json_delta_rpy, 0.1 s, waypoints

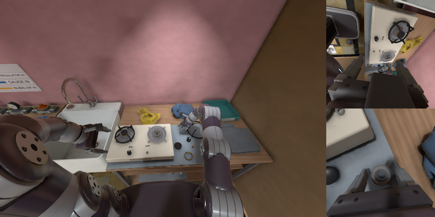R 587 -196 43, 10 41 -91, 97 -23 1, 75. L 319 267 332, 30 -32 -90, 95 3 30, 94. Base. Camera 25 -4 823, 72 -4 -69, -5 -100 0

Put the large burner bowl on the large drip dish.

{"right": {"position": {"x": 0.4, "y": -0.1, "z": 0.1}, "rotation": {"roll": -0.1, "pitch": -0.3, "yaw": 0.2}, "grip": 0.58}, "left": {"position": {"x": 0.2, "y": 0.4, "z": -0.2}, "rotation": {"roll": -0.1, "pitch": -0.2, "yaw": -0.7}}, "base": {"forward": 0.1, "left": -0.1, "turn_left": 0.0}}
